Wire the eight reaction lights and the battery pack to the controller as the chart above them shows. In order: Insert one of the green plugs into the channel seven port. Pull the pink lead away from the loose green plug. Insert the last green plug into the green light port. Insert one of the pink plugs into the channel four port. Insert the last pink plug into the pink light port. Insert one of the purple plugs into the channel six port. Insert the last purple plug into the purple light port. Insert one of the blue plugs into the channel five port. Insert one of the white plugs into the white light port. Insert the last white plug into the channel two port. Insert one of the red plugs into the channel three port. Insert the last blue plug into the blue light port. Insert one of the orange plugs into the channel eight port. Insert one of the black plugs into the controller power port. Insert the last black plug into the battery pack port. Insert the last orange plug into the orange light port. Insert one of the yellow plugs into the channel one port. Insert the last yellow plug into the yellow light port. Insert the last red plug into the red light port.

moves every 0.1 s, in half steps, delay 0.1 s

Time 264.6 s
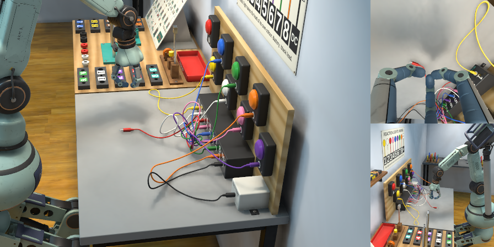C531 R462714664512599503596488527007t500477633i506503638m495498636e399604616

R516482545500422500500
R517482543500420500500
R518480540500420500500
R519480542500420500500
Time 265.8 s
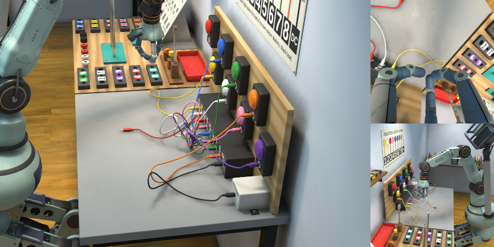C531 R475701691496599511466488593007t500477633i506503638m495498636e414613630

R514490520
R507494512500500500500
hold
hold
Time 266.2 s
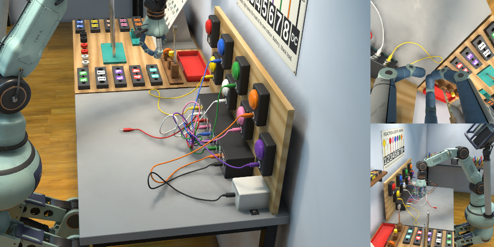C531 R477700694496599511463488592007t500477633i506503638m495498636e416615632

hold
R495510481500494500500t500502499i514509496m484513498
R491522461500486500500t500501499i516509496m483513498
R486532441500468500500i513507496m486511498
R480542428500450500500m494506499
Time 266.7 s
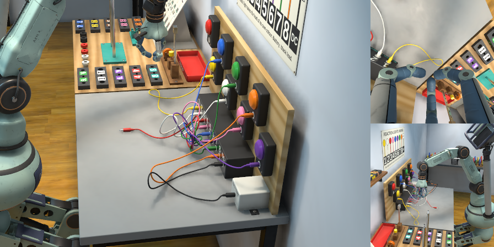C531 R475703688495599511456488589023t500478633i516509634m483508634e414613629

R477548419500442500500
R475548415498440501500
R475548415497438499500
R477548414499438498500
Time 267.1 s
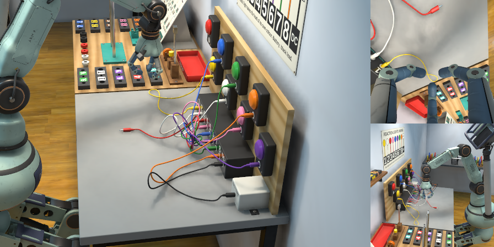C531 R470713671490599508423487562029t500478632i520511633m480512633e412610623

R478548416498438501500
R476550417498438501500
R477546425498444501500
R482540438497454499500
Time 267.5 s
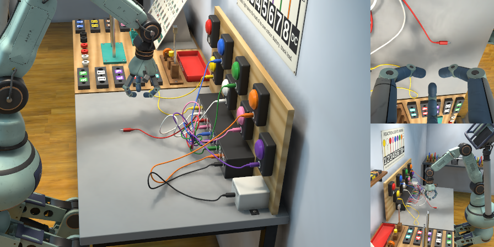C531 R465724652488599503403487521029t500478632i520511633m480512633e411609619

R488536458497470499500
R493530477500488500500
R498516490
hold
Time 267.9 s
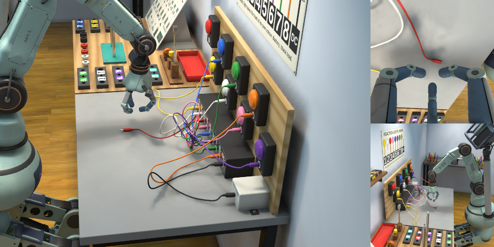C531 R463731644488599501401487503029t500478632i520511633m480512633e412609619

R500500500
hold
R500504500
R498522501498498501500
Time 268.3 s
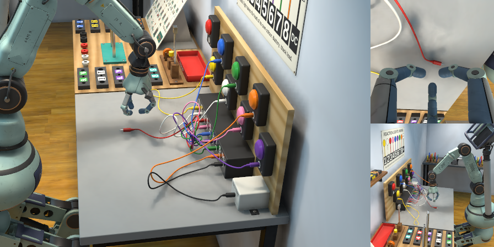C531 R463731644488599501401488503029t500478632i520511633m480512633e412610619

R496544501
R496558501499498498500
R496562501499496498500
R496558501
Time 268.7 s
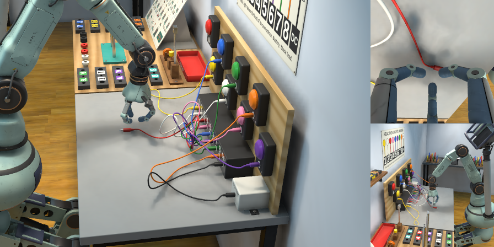C531 R462743644488599499401488501029t500478632i520511633m480512633e419614622

R498548501
R498534501
R498522501
R498514501
